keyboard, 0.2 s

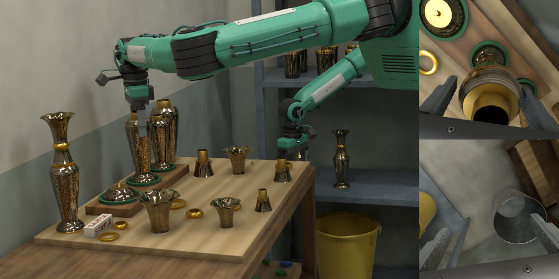R 240 648 2119, 0 100 0, -67 0 -74, 110. L -212 384 1728, -1 100 0, -28 0 96, 86. Base. Camera 1394, -1 24 97, 100 6 0

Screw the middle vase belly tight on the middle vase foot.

L> r1 q22
